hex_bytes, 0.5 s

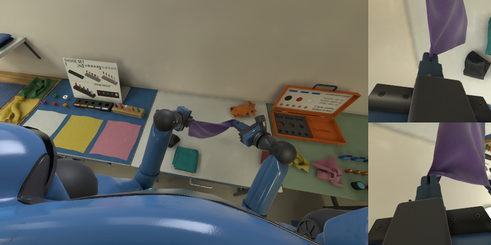R 246 550 330, -32 53 79, -86 19 -48, 4. L 23 549 368, 38 75 54, -42 67 -61, 3. Base. Head 10 58. Camera 1668, 0 85 53, 100 0 0

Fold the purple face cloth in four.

8048087F39AC850A96FFF800800800800800800F79800800800800800
